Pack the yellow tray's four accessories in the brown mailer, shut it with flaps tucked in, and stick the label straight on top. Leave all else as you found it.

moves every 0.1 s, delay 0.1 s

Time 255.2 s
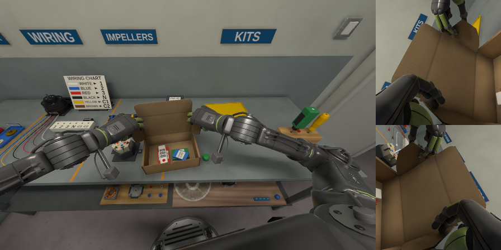C546 R507591341495581559419462544029t514525624i524568625m506569625r490540566l478539560e601588294 L448592331488581558434537435029t514476624i524431625m507432626r490460566l479461559e371570249 E488546

R494498497501514501500 L507499500500484499500m499501499
R496498498501509501500m499498500 L505499500500489499500
R499499499500503500500
L500499498t502498500
Lm499502499
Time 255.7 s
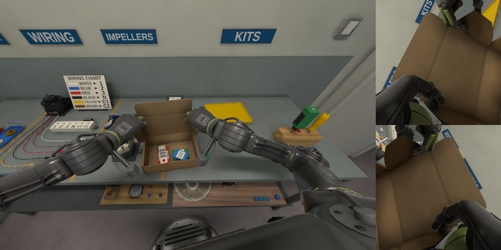C546 R506591340502581559426461554028t515526625i524568625m506570626r490540566l478539560e593593297 L450592331481581556446539426029t515475625i524431625m507431625r490460566l479461559e375574256 E488546

R501499499500499500500i500495500m500498500 L500499499500501500500i500505500m499501500
R501498501499494502500t501501500m500499500 L500498502500506498500t501499500
R500497504499488504500i500494500 L499497504500512496500i500505500
R499496505498485506500i500494500 L499496505500516495500i500506500
R499496505498483507500i500494500 L500496505500517494500i500505500
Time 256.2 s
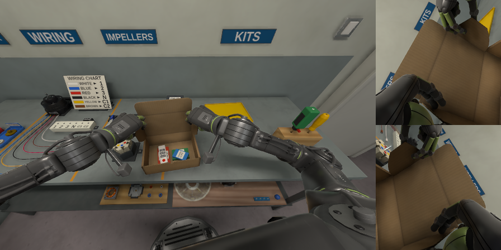C546 R505591342489581557420459544025t515525625i524562626m506569626r490540566l478539560e601589294 L450591332493582557436541435026t515475625i524437626m506432625r490460566l479461559e372571251 E488546

R499496506498482507500i500494500 L499496506500518493500t500499500i500506500
R499497506498482506500i500494500 L499497506500518493500i500506500
R499497505498485506500i500494500 L500497505500515494500i500506500e494479495
R499497504498488505500i500494499 L500497504500513495500i500506500e496479499
R499497504499489504500t501515496i499495497m500493497r500500499l501500499 L500497504500512495500t501492499i499503499m500503499e498480502
